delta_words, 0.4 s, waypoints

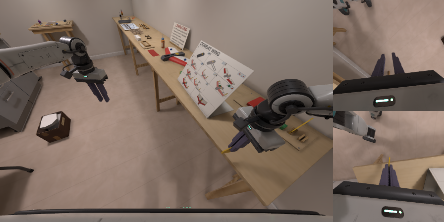R 260 418 179, 0 100 0, -16 0 99, 3. L -339 408 445, 0 100 0, -99 0 13, 26. Base. Head 0 49. Camera 505, 0 75 66, 100 0 0

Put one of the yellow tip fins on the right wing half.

R right 0 close 3 L tipaway 0 B529501524 E499500
